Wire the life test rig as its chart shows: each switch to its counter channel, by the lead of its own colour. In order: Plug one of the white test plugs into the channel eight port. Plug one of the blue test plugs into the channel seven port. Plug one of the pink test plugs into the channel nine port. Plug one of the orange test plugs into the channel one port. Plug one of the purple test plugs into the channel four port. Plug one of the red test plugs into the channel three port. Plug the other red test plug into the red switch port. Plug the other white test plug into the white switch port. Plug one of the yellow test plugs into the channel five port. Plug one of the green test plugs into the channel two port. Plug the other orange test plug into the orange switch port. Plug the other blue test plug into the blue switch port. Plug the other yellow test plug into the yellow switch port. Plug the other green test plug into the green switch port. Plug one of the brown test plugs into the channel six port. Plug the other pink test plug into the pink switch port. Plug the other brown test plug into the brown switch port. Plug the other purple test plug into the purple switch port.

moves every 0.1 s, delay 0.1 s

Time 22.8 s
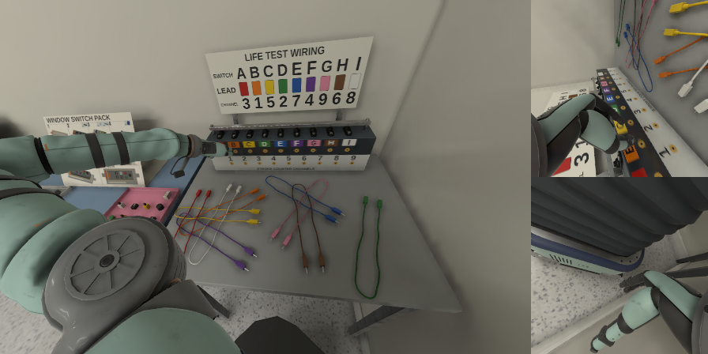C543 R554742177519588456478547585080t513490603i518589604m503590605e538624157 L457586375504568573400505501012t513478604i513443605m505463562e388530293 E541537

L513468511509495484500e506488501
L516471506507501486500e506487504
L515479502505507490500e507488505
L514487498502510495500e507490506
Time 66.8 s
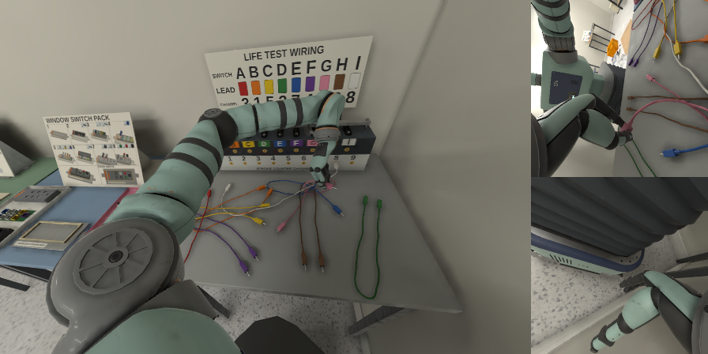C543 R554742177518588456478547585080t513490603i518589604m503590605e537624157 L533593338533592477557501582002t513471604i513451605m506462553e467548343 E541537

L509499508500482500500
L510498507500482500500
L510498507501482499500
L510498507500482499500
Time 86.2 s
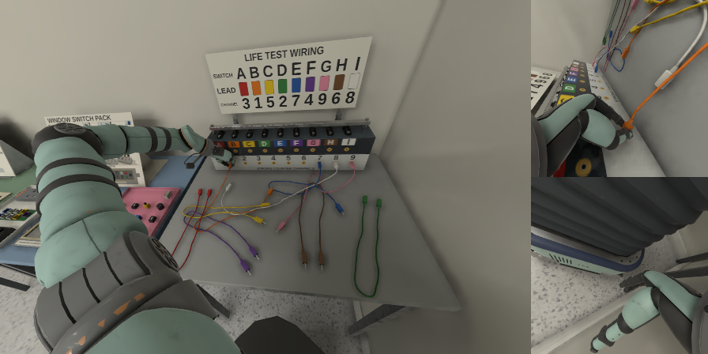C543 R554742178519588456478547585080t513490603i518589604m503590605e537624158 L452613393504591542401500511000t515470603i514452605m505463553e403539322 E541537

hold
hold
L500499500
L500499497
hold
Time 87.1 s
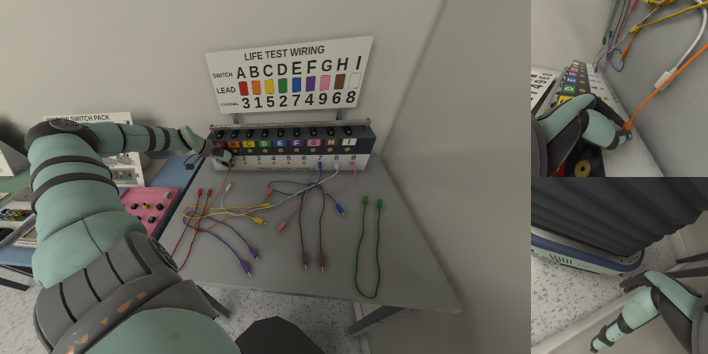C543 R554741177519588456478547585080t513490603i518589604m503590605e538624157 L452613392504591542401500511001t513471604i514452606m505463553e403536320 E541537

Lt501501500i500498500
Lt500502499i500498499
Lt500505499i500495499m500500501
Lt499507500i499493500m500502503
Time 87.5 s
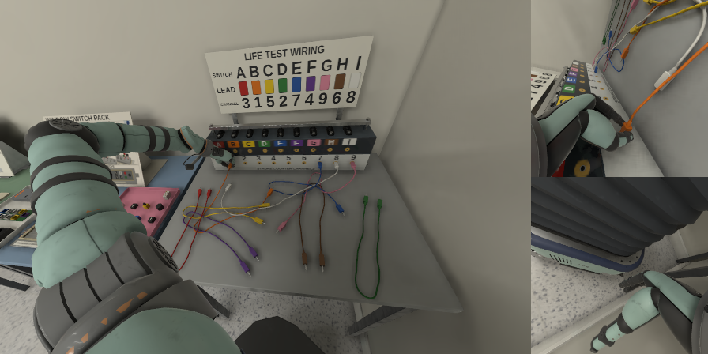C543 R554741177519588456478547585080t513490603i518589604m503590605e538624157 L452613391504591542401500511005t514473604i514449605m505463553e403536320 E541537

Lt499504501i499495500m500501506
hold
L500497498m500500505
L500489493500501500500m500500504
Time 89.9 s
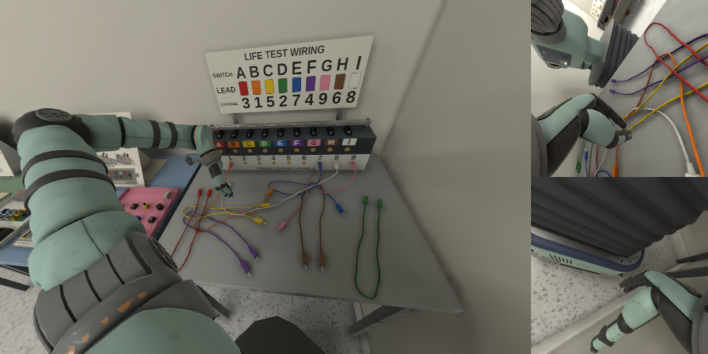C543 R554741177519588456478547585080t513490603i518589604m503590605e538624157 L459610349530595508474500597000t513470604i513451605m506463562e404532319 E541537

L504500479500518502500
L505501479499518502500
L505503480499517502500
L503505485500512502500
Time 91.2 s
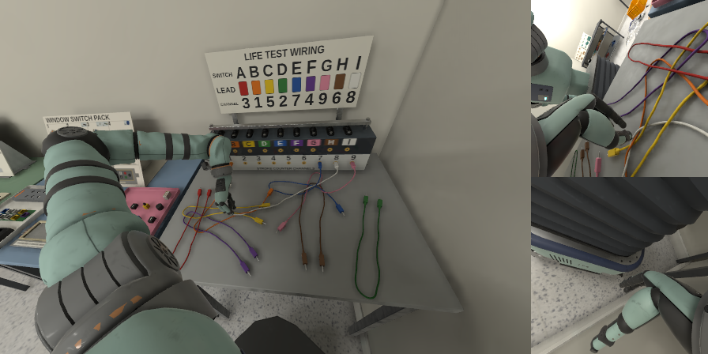C543 R554741177519588456478547585080t513490603i518589604m503590605e538624157 L462615336526596497512500599001t513471604i513451605m506463563e404541322 E541537

L501511498
L500507499
L500504499
L500502498
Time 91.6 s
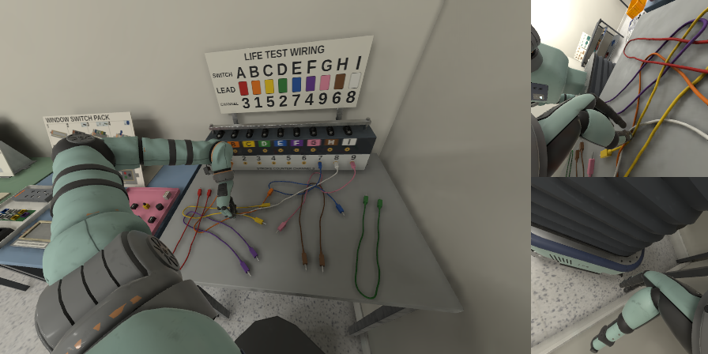C543 R554741177519588456478547585080t513490603i518589604m503590605e538624157 L462620336526596496512500599001t513471604i513451605m506463563e404546323 E541537

hold
hold
Lt500497500i500501500
Lt500495500i500503500
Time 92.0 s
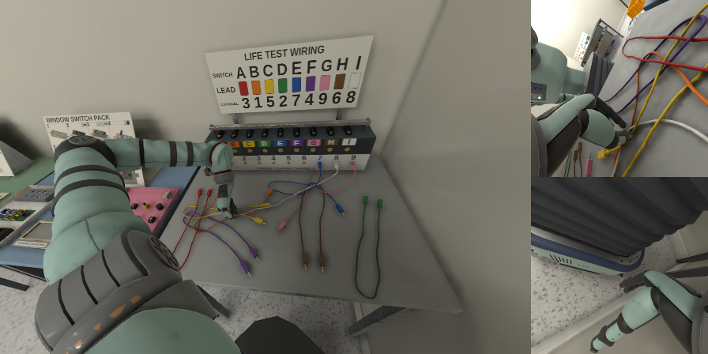C543 R554741177519588456478547585080t513490603i518589604m503590605e538624157 L462621336526596497512500599001t513471604i513451605m506463563e404546323 E541537

Lt500495500
Lt500495500i500504500
Lt500495500i500504500
Lt500495500i500504500
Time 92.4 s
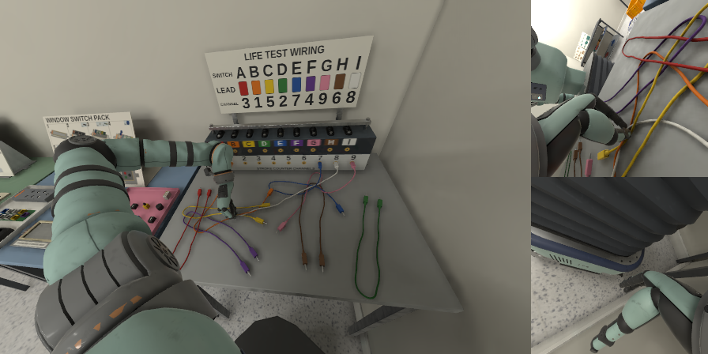C543 R554741177519588456478547585080t513490603i518589604m503590605e538624157 L462621336526596497512500599000t512466605i514454605m506463563e404546323 E541537

Lt501494499i501505499
L500499499t501494499i501506499
hold
Lt500495499i500504499
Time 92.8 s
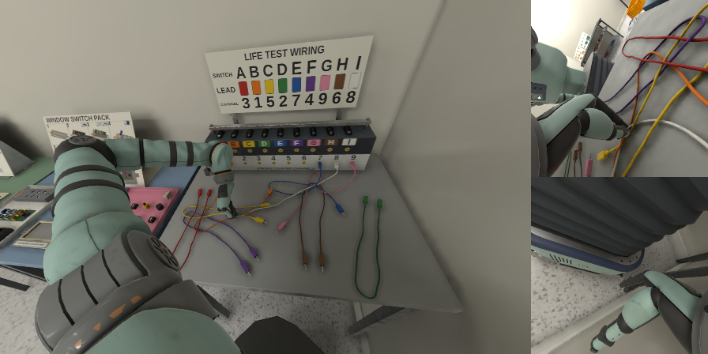C543 R554741177519588456478547585080t513490603i518589604m503590605e538624157 L462621336526596497512500599000t512465606i514455606m506463563e404546323 E541537

L500497499t501490497i502509497m500500498
L500495499t501485495i502513495m500500497
L501492499t502484494i503515494
L501489499t502486495i502513495m500500497
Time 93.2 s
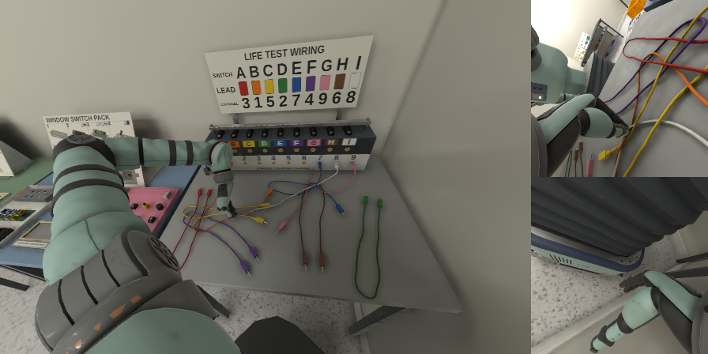C543 R554741177519588456478547585080t513490603i518589604m503590605e538624157 L462620336526596497512500599000t511463605i514458605m506463561e404546323 E541537

L501488498m500500497
L502488498
L502490499t504486495m500500497
Lt503500500i498499500
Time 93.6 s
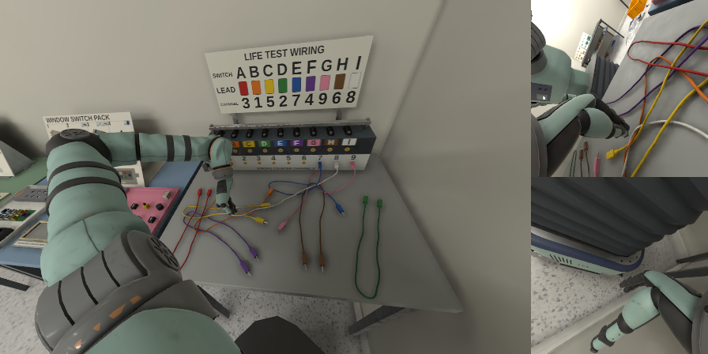C543 R554741177519588456478547585080t513490603i518589604m503590605e537624157 L462615336526596497512500599000t509463605i516459605m505463558e404543322 E541537

Li498499500m500500501
Lm500501503
Lm500500504
Lm500500503
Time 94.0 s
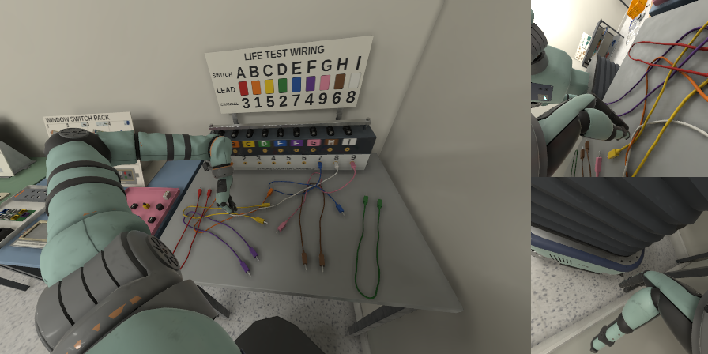C543 R554741177519588456478547585080t513490603i518589604m503590605e538624157 L462615336526596497512500599000t510466606i514458605m505464559e404542322 E541537

Lm500500503
hold
Lt502497499
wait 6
Lt502497499
hold
hold
Li501501500
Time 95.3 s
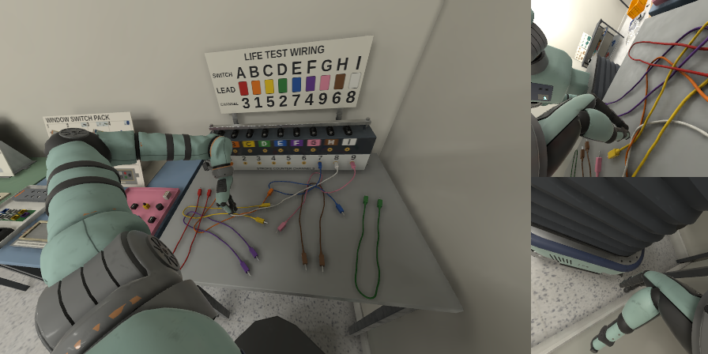C543 R554741177519588456478547585080t513490603i518589604m503590605e538624157 L462615336526596497512500599000t510466605i515458605m505464562e404542322 E541537

Lt502496499m500500499
hold
Lt502495498i500502499
Lm500500499
Lt502495498i500503498m500500498
L500498498i501504499m500500498
L500499498504499500500t502497499i501502499
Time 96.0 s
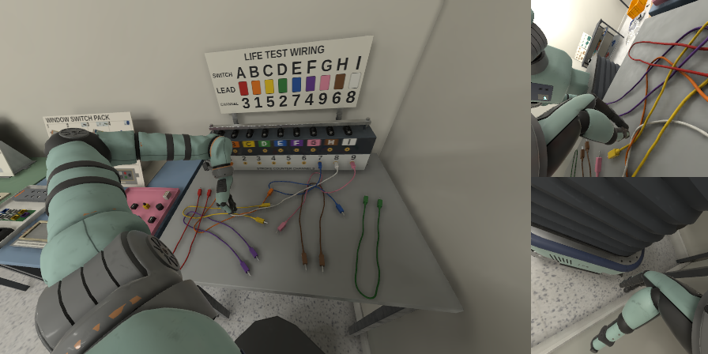C543 R554741177519588456478547585080t513490603i518589604m503590605e538624157 L462615336526596497512500599000t510465604i515457605m506463560e404542322 E541537

L500500497510497499500t502503500i500496500m500500501
L500501495513496499500t502508500i499492500m500500503
L499501495514496499500t501508500i498489501
L499501496514496498500t501506500i499492500
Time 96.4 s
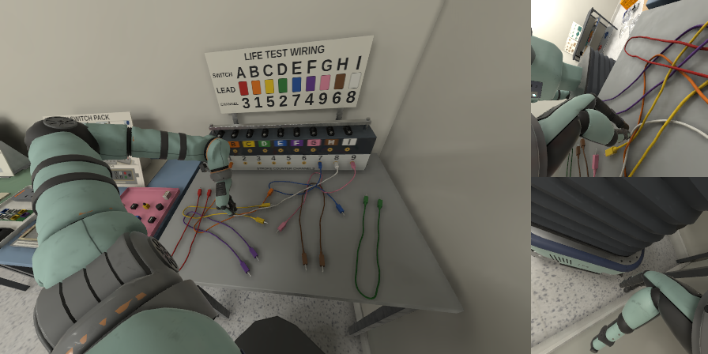C543 R554741177519588456478547585080t513490603i518589604m503590605e538624157 L462616336527596509508488599000t512468604i515455606m506464561e404534320 E541537

L500501496514497498500
L500502496514497499500t500501500i499499499
L500502496513496498500
L500500497509497498500t500499500
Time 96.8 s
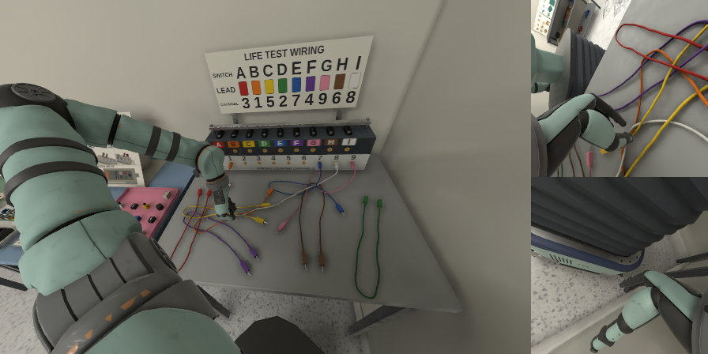C543 R554741177519588456478547585080t513490603i518589604m503590605e537624157 L462617335528591531503467594005t512474604i514448606m506463562e408520316 E541537

hold
L500498499501500500500
hold
hold
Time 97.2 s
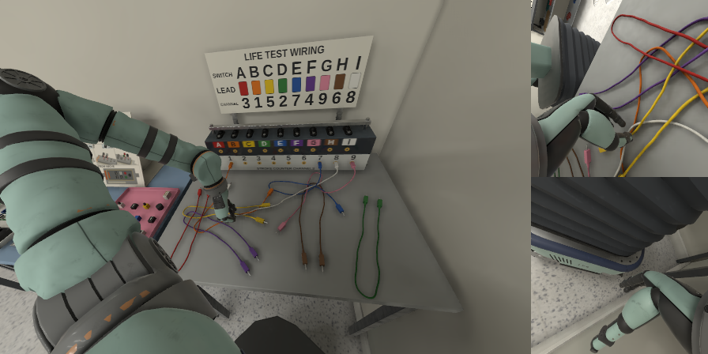C543 R554741177519588456478547585080t513490603i518589604m503590605e537624157 L462618335528588539499459591005t512473604i513448605m506463562e409516315 E541537

L499503500
L499507500501501500500
L499506499
L500503499
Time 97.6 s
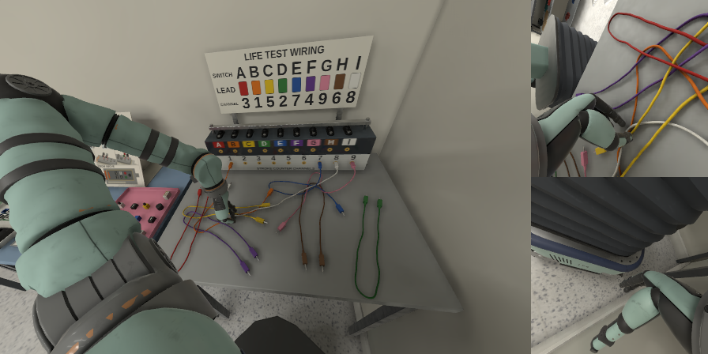C543 R554741177519588456478547585080t513490603i518589604m503590605e538624157 L462620335529587539500459591005t512473604i513448605m506463562e409518316 E541537

L500501499
hold
L500500500i500499501
Lt501498500i500499501
Lt500496500i500501501
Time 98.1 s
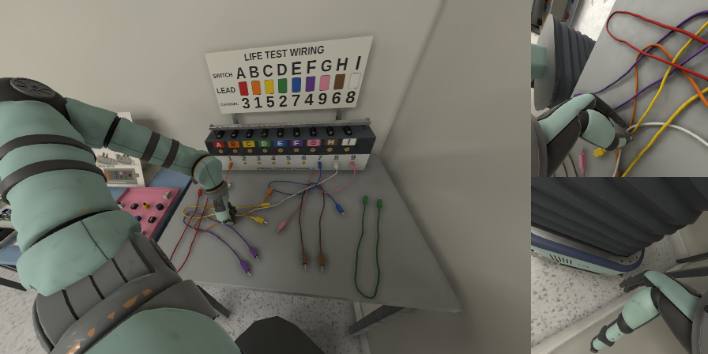C543 R554742177519588456478547585080t513490603i518589604m503590605e537624157 L462621335529587539500459591003t512473604i513450605m506463562e408519316 E541537

Lt500496500i500502501
Lt500499500i500501500
Lt501494498i501505498m500500498
Lt501492498i501507498m500500497
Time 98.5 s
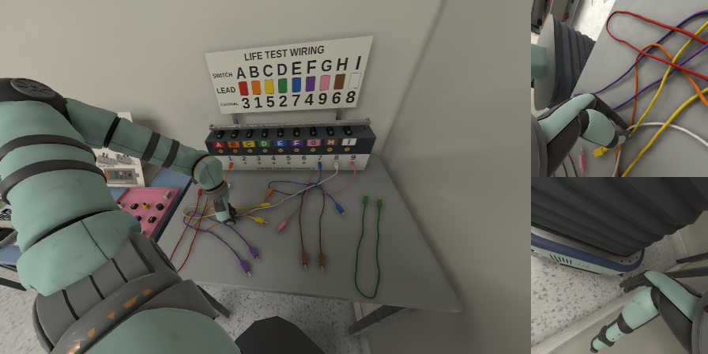C543 R554741177519588456478547585080t513490603i518589604m503590605e537624157 L462621335529587539500459591000t513469604i514453605m506463562e408519316 E541537

Li501506498
Lm500500497
Li501505498m500500497
hold
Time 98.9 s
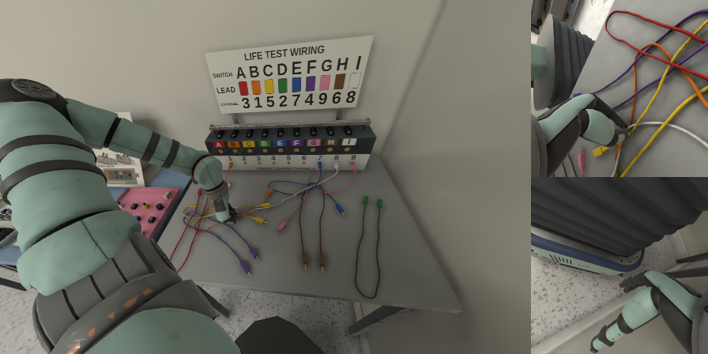C543 R554741177519588456478547585080t513490603i518589604m503590605e538624157 L462621335529587539500459591000t513467604i514455604m506463559e408520316 E541537

Lm500500497
hold
Lm500500498
Lm500500498
Lm500500498
Lm500499498
L500497499
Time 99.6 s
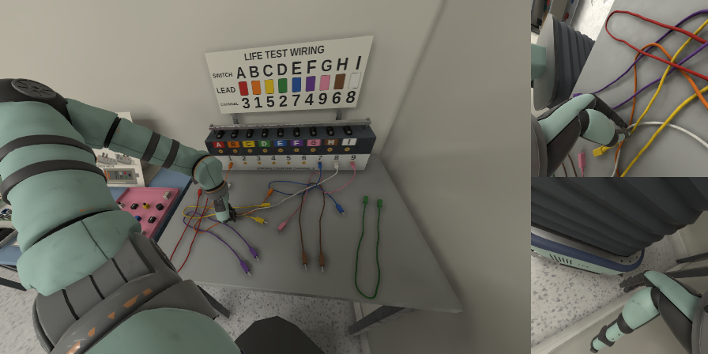C543 R554741177519588456478547585080t513490603i518589604m503590605e537624157 L462621335529587539500459591000t513467604i514455604m506463554e408520316 E541537

L500494499
L501491499
L501489499
L502488499
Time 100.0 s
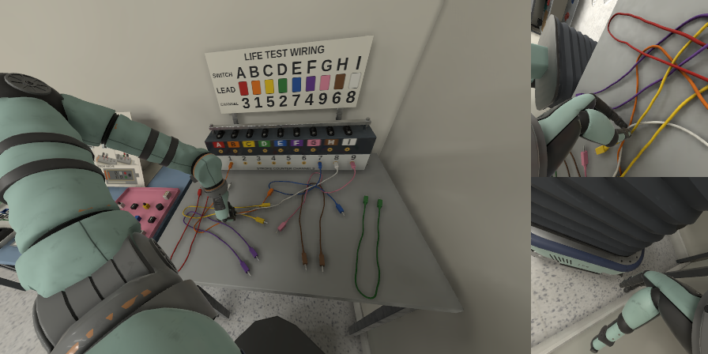C543 R554741177519588456478547585080t513490603i518589604m503590605e538624157 L462619335528587539500459591000t513467604i514455604m506462553e409518315 E541537

L502487498
L501491498
hold
hold
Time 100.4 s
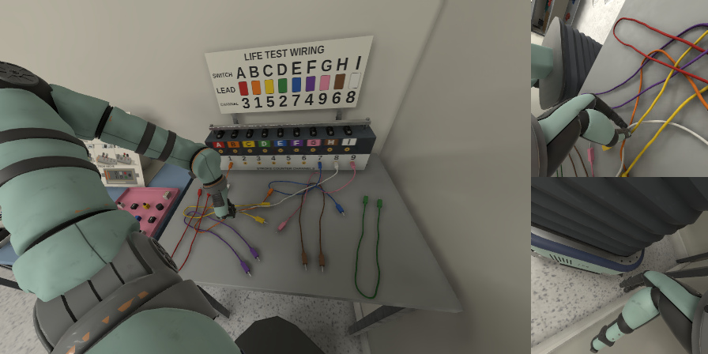C543 R554741177519588456478547585080t513490603i518589604m503590605e537624157 L463615335528587539500459591000t513467604i514455604m506462553e410514314 E541537

hold
hold
Le495505500
Le490510500
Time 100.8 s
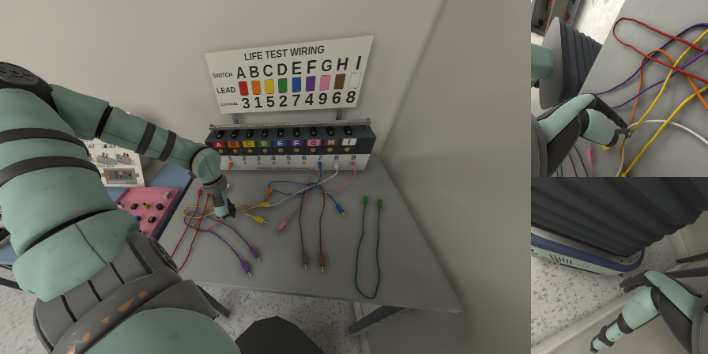C543 R554741177519588456478547585080t513490603i518589604m503590605e537624157 L463615335528587539500459591000t513467604i514455604m506462553e410514314 E541537

Le489512499
Le490511499
Le492510499
Le493509499
